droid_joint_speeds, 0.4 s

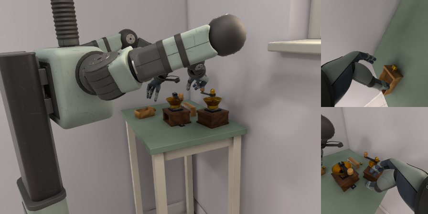R joints 115 50 69 122 36 16 -4, 504 -64 204, 2 64 -76, 100 -4 -1, 25, tips 13 21 104, 20 58 105, 5 58 105, -8 34 55. L joints 111 -7 10 60 70 -44 28, 545 289 93, -33 5 -94, -20 -98 1, 72, tips 12 3 105, 20 -82 106, 5 -82 105, -8 -34 55. Torso joints 759. Base. Camera -209 -808 429, 57 77 -28, 79 -61 -7

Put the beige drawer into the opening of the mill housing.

[0.00, 0.00, 0.00, 0.00, 0.00, 0.00, 0.00, 0.69, 0.000, 0.000, 0.000, 0.000, 0.000, 0.000, 0.000, 0.000, 0.000, 0.000, 0.000, 0.000, -0.18, -0.03, -0.08, -0.15, 0.00, -0.06, 0.08, 0.10, 0.000, 0.000, 0.000, 0.000, 0.000, 0.000, 0.000, 0.000, 0.000, 0.000, 0.000, 0.000, 0.001, 0.000, 0.000, 0.000]
